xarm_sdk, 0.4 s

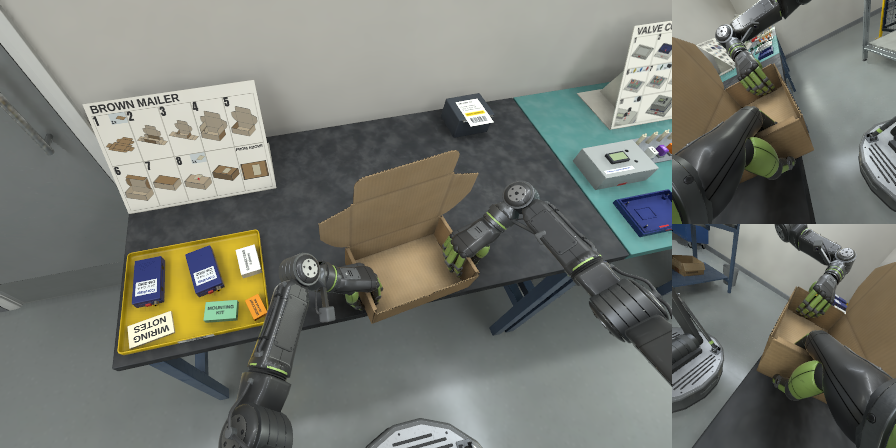R 516 -133 21, -25 14 -96, -12 98 18, 4, tips 18 36 124, 21 56 125, 4 56 125, -13 55 122, -28 62 109. L 484 114 26, -21 -21 -96, -15 97 -18, 8, tips 12 -29 125, 20 -51 124, 5 -51 122, -12 -52 121, -29 -52 108. Base. Camera 198 252 848, 53 -11 -84, -22 -97 -1
right.set_servo_cartesian([515.8, -133.3, 21.5, 169.5, -12.9, -170.6])
right.set_gripper_position(40)
right.move_thumb(17.7, 36.2, 123.6)
right.move_index(20.8, 55.5, 124.7)
right.move_middle(4.2, 55.9, 124.6)
right.move_ring(-12.9, 55.4, 122.2)
right.move_little(-28.1, 61.9, 108.7)
left.set_servo_cartesian([484.3, 114.4, 25.6, -169.4, -13.5, -173.5])
left.set_gripper_position(68)
left.move_thumb(12.2, -28.5, 124.9)
left.move_index(20.2, -51.3, 123.9)
left.move_middle(4.7, -51.1, 122.4)
left.move_ring(-12.4, -51.6, 120.9)
left.move_little(-29.2, -52.2, 107.6)
base.move(0.0, 0.0, 0.0)

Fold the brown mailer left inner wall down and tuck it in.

right.set_servo_cartesian([510.4, -136.5, 6.9, 169.3, -15.8, -171.9])
right.set_gripper_position(0)
right.move_thumb(16.7, 51.6, 117.7)
right.move_index(20.8, 48.5, 122.4)
right.move_middle(4.3, 53.6, 123.2)
right.move_ring(-12.5, 52.2, 121.0)
right.move_little(-27.1, 61.8, 108.6)
left.set_servo_cartesian([483.7, 119.7, 10.1, -170.0, -13.9, -172.8])
left.set_gripper_position(73)
left.move_thumb(11.1, -24.1, 121.7)
left.move_index(20.0, -47.7, 122.5)
left.move_middle(4.7, -47.2, 120.4)
left.move_ring(-11.4, -46.4, 117.8)
left.move_little(-29.9, -49.9, 106.8)
